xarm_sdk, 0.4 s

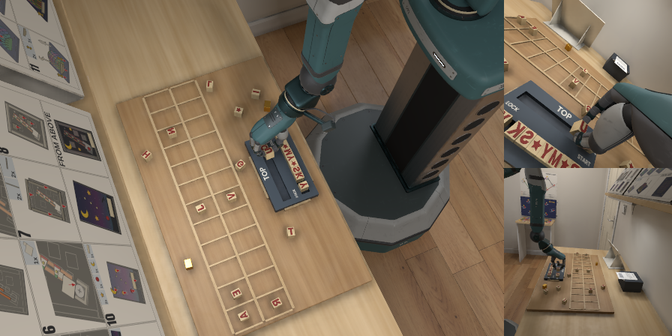R 495 62 72, 0 7 -100, 100 0 0, 8, tips 15 29 124, 16 61 125, 6 44 70. Base. Camera 753 526 1206, -17 -35 -92, -92 38 2
arm.set_servo_cartesian([494.9, 61.6, 72.0, -179.9, -4.2, 89.9])
arm.set_gripper_position(73)
arm.move_thumb(15.2, 29.3, 124.2)
arm.move_index(16.0, 61.2, 125.4)
arm.move_middle(6.5, 44.1, 70.5)
base.move(0.0, 0.0, 0.0)

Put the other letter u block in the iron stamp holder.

arm.set_servo_cartesian([494.9, 60.6, 60.7, -180.4, -5.8, 87.9])
arm.set_gripper_position(0)
arm.move_thumb(15.2, 31.7, 124.0)
arm.move_index(15.8, 58.8, 124.9)
arm.move_middle(6.4, 44.0, 70.3)
base.move(0.1, 0.0, 0.0)
